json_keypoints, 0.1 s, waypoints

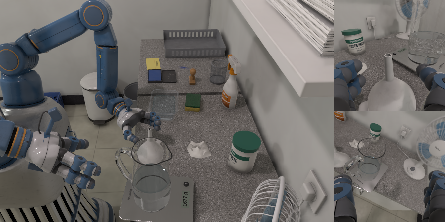R 364 -335 313, 83 14 -53, 32 -91 27, 115, tips 0 -72 116, 15 70 117, -15 70 117. L 485 -28 101, 68 -72 -14, -73 -69 0, 83, tips 0 54 116, 15 -51 117, -15 -52 117. Camera 523 -755 782, 4 77 -63, 100 -5 0
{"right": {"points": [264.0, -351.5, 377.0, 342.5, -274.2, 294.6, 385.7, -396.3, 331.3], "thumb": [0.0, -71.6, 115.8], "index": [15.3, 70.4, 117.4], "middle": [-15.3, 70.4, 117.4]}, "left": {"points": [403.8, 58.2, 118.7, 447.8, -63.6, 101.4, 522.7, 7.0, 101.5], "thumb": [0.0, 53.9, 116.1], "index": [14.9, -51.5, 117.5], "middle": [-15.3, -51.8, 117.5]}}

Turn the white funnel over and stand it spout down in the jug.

{"right": {"points": [264.5, -351.5, 377.1, 343.1, -274.3, 294.7, 386.3, -396.3, 331.3]}, "left": {"points": [408.8, 52.4, 117.9, 459.0, -63.7, 99.7, 522.4, -3.3, 99.5], "thumb": [0.0, 44.9, 116.0], "index": [14.9, -42.3, 117.4], "middle": [-15.3, -42.9, 117.4]}}
